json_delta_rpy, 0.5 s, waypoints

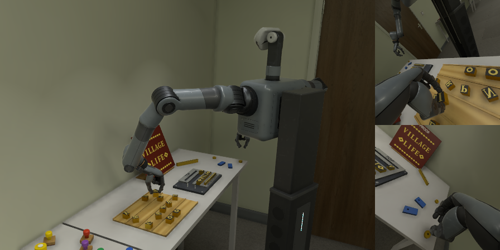R 459 -313 926, 2 0 -100, 92 40 2, 16, tips 17 31 124, 25 63 125, 6 63 125, -13 41 67. L 346 426 890, -1 -1 -100, 19 98 -1, 11, tips 16 -27 123, 25 -64 125, 6 -45 63, -13 -42 57. Base. Camera -854 1256 1613, 73 -62 -27, -64 -77 2

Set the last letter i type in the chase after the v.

{"right": {"position": {"x": -0.8, "y": -0.3, "z": -0.4}, "thumb": {"thumb_x": 0.1, "thumb_y": 0.1, "thumb_z": 0.0}, "index": {"index_x": -0.1, "index_y": 0.1, "index_z": 0.0}, "middle": {"middle_x": 0.0, "middle_y": 0.1, "middle_z": 0.0}, "ring": {"ring_x": -0.2, "ring_y": -0.1, "ring_z": -0.6}}, "left": {"position": {"x": 34.9, "y": -106.6, "z": -0.8}, "rotation": {"roll": 0.4, "pitch": -0.4, "yaw": 37.7}, "grip": 0.00, "thumb": {"thumb_x": 1.7, "thumb_y": -9.1, "thumb_z": -2.5}, "index": {"index_x": -0.9, "index_y": 8.0, "index_z": -3.0}, "middle": {"middle_x": 0.0, "middle_y": -0.1, "middle_z": 0.0}, "ring": {"ring_x": 0.2, "ring_y": 0.7, "ring_z": 0.7}}, "base": {"forward": -0.1, "left": 0.0, "turn_left": 0.0}}
